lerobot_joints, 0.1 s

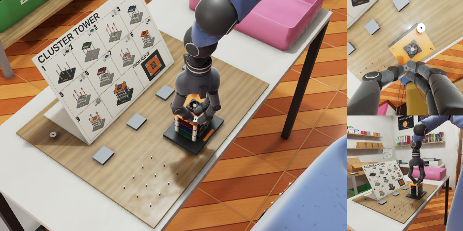R joints 128 22 -111 134 -61 20 -49, 505 -11 146, 0 2 -100, -34 -94 -1, 4, tips 0 -14 176, 15 13 178, -15 13 178. Torso joints 555. Camera -79 463 1088, 51 -35 -78, -57 -82 0
{"j1.pos": 127.6, "j2.pos": 22.1, "j3.pos": -111.2, "j4.pos": 134.1, "j5.pos": -60.9, "j6.pos": 20.3, "j7.pos": -49.1, "grip.pos": 2, "thumb_x.pos": 0.0, "thumb_y.pos": -13.5, "thumb_z.pos": 176.2, "index_x.pos": 15.2, "index_y.pos": 12.5, "index_z.pos": 178.0, "middle_x.pos": -15.2, "middle_y.pos": 12.9, "middle_z.pos": 177.9, "t1.pos": 555.1}

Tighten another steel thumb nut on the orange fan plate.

{"j1.pos": 128.4, "j2.pos": 22.2, "j3.pos": -112.1, "j4.pos": 134.2, "j5.pos": -59.5, "j6.pos": 20.5, "j7.pos": -73.1, "grip.pos": 3, "thumb_x.pos": 0.0, "thumb_y.pos": -13.8, "thumb_z.pos": 176.3, "index_x.pos": 15.2, "index_y.pos": 12.2, "index_z.pos": 178.2, "middle_x.pos": -15.2, "middle_y.pos": 12.6, "middle_z.pos": 177.5, "t1.pos": 554.6}
